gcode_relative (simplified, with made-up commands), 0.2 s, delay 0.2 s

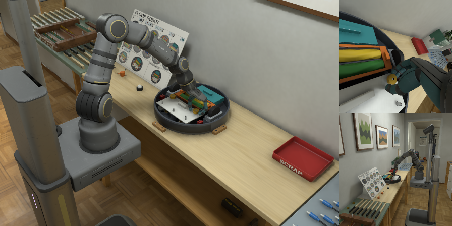R 468 -81 71, -9 13 -99, 52 -84 -16, 29, tips 13 18 104, 20 60 105, 5 60 105. Base. Camera -392 -912 922, 53 61 -59, 76 -65 1

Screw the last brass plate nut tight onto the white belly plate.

G91 G1 X-0.4 Y-0.2 Z-0.2 A0.0 B0.0 C16.1 S29.5
